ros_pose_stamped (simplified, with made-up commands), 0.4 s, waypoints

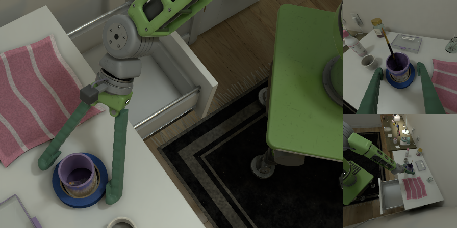R 743 530 827, 20 67 -72, 96 -28 0, 132. Camera 592 751 1755, -1 -40 -92, -98 -17 8
pose: {position: {x: 0.7428, y: 0.5304, z: 0.8273}, orientation: {x: -0.743, y: -0.555, z: -0.300, w: 0.224}}
gripper: {position: 0.1322}

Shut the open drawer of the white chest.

pose: {position: {x: 0.7248, y: 0.4767, z: 0.8979}, orientation: {x: -0.745, y: -0.552, z: -0.300, w: 0.223}}
